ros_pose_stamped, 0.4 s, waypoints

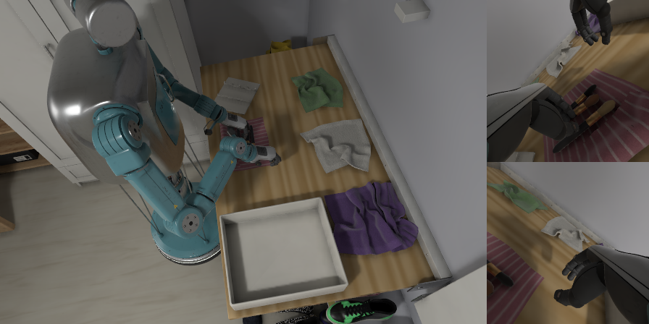R 425 -134 861, 0 14 -99, 100 -4 -1, 31, tips 15 24 124, 22 70 125, 4 70 125. L 353 41 821, 2 0 -100, -99 10 -2, 10, tips 15 -34 124, 21 -59 125, 4 -59 125. Base. Camera 328 -798 1915, 1 55 -84, 98 -18 -11
right_pose: {position: {x: 0.4246, y: -0.1337, z: 0.8614}, orientation: {x: -0.721, y: -0.689, z: -0.047, w: 0.050}}
right_gripper: {position: 0.0307}
right_thumb: {thumb_x: 0.0150, thumb_y: 0.0239, thumb_z: 0.1243}
right_index: {index_x: 0.0215, index_y: 0.0696, index_z: 0.1252}
right_middle: {middle_x: 0.0045, middle_y: 0.0696, middle_z: 0.1248}
left_pose: {position: {x: 0.3530, y: 0.0414, z: 0.8215}, orientation: {x: -0.669, y: 0.743, z: -0.005, w: 0.005}}
left_gripper: {position: 0.0098}
left_thumb: {thumb_x: 0.0150, thumb_y: -0.0344, thumb_z: 0.1242}
left_index: {index_x: 0.0207, index_y: -0.0591, index_z: 0.1253}
left_middle: {middle_x: 0.0043, middle_y: -0.0593, middle_z: 0.1252}
base: {forward: 0.0000, left: 0.0000, turn_left: 0.000}

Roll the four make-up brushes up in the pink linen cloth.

right_pose: {position: {x: 0.4248, y: -0.1338, z: 0.8616}, orientation: {x: -0.721, y: -0.689, z: -0.047, w: 0.050}}
right_gripper: {position: 0.0304}
right_thumb: {thumb_x: 0.0151, thumb_y: 0.0234, thumb_z: 0.1243}
right_index: {index_x: 0.0216, index_y: 0.0694, index_z: 0.1252}
right_middle: {middle_x: 0.0044, middle_y: 0.0703, middle_z: 0.1248}
left_pose: {position: {x: 0.3604, y: 0.0359, z: 0.8232}, orientation: {x: -0.670, y: 0.743, z: -0.005, w: 0.006}}
left_gripper: {position: 0.0189}
left_thumb: {thumb_x: 0.0149, thumb_y: -0.0291, thumb_z: 0.1242}
left_index: {index_x: 0.0207, index_y: -0.0643, index_z: 0.1253}
left_middle: {middle_x: 0.0043, middle_y: -0.0645, middle_z: 0.1251}
base: {forward: 0.0000, left: -0.0002, turn_left: 0.000}
